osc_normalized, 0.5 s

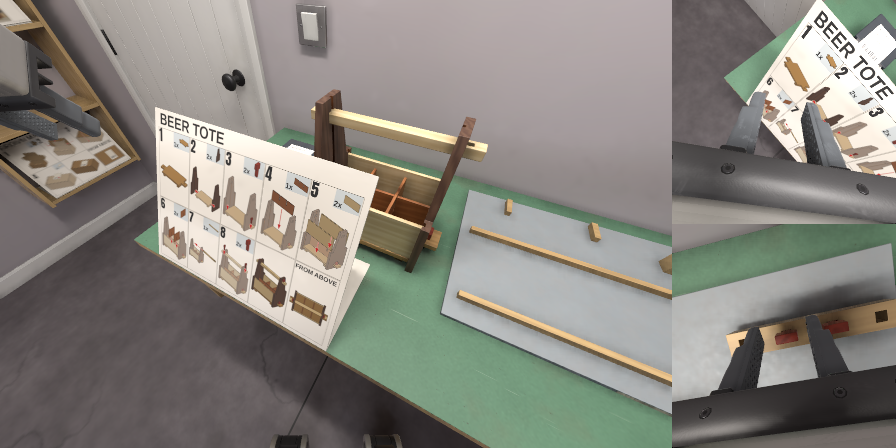R 365 -748 87, 31 -16 -94, -45 -89 0, 41. L 391 312 317, 61 11 -78, 18 -98 0, 36. Base. Head 0 49. Camera 118 0 457, 66 0 -75, 0 -100 0

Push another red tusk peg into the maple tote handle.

[0.003, 0.004, -0.145, 0.014, -0.001, 0.012, 0.25, 0.000, 0.000, 0.000, 0.000, 0.000, 0.000, 0.35, 0.000, 0.000, 0.000, 0.000, 0.000]
